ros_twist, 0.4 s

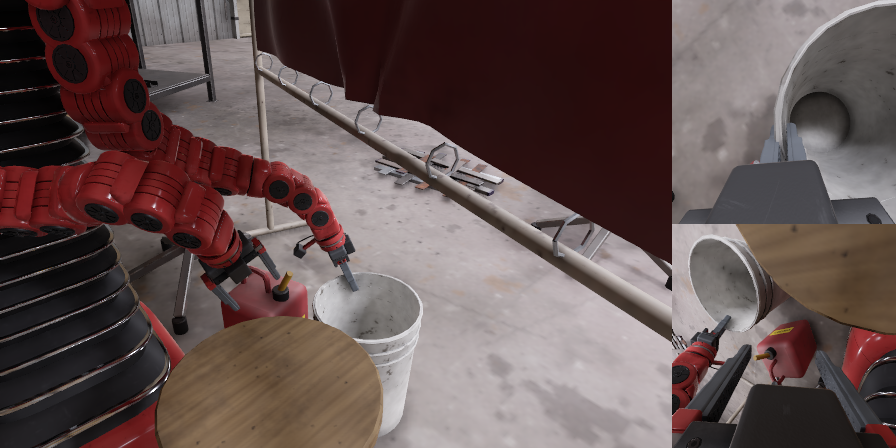R 296 302 477, -20 45 -87, -16 -89 -42, 80. L 229 613 299, 19 32 -93, 88 -48 1, 6. Camera 894 -14 978, -66 57 -48, 65 76 0

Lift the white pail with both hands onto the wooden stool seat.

right_twist: {linear: {x: -0.021, y: -0.017, z: -0.066}, angular: {x: -0.27, y: -0.33, z: 0.16}}
right_gripper: {position: 0.080}
left_twist: {linear: {x: 0.024, y: -0.054, z: 0.000}, angular: {x: -0.01, y: 0.01, z: -0.57}}
left_gripper: {position: 0.000}
